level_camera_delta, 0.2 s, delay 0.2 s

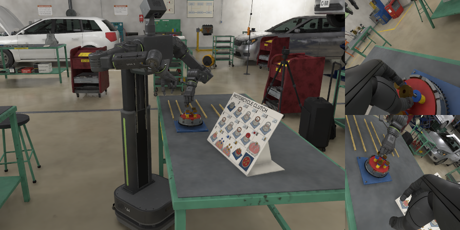R -22 367 1495, -1 100 0, 76 0 65, 21, tips 13 16 104, 13 62 105, 5 36 62, -9 33 56, -18 33 49. L 87 523 1799, 0 100 0, 33 0 94, 10, tips 13 -24 104, 12 -55 106, 5 -38 53, -9 -35 47, -18 -35 43. Base. Camera 1504, 0 31 95, 100 0 0

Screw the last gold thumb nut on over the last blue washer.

R500500500500500500500t500500500i500500500m500500500r500500500l500500500 L498515500500501500490t501482494i503518494m500500500r500500500l500500500 B500500500
